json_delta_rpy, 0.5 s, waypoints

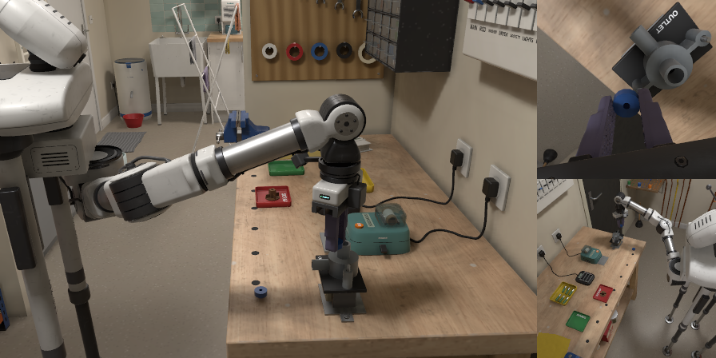R 690 -392 165, 0 1 -100, 67 74 0, 25. Base. Camera 424 -1111 597, 18 91 -38, 98 -20 -1

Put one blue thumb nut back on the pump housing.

{"arm": {"position": {"x": 26.1, "y": -4.5, "z": -3.5}, "rotation": {"roll": -0.1, "pitch": -0.4, "yaw": 6.3}, "grip": 0.01}}
